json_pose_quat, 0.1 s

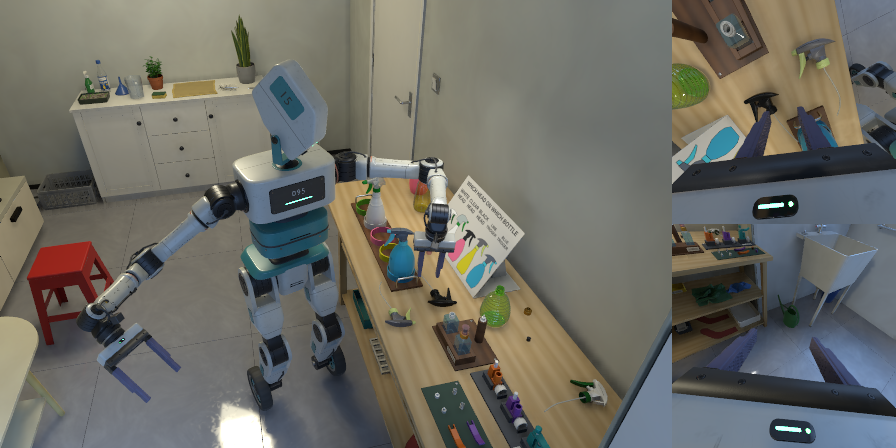R 467 -581 148, 71 44 -55, 53 -85 0, 99. L 471 323 148, -9 2 -100, -55 -83 3, 50. Base. Camera 1434 -558 1239, -72 39 -57, 49 87 -2
{"right": {"position": [0.467, -0.581, 0.148], "rotation": [0.131, -0.848, -0.241, -0.454], "gripper": 0.099}, "left": {"position": [0.471, 0.323, 0.148], "rotation": [0.001, 0.956, -0.289, -0.045], "gripper": 0.050}, "base": [0.000, 0.000, 0.000]}

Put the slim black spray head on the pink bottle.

{"left": {"position": [0.469, 0.350, 0.125], "rotation": [-0.013, 0.970, -0.228, -0.088]}}
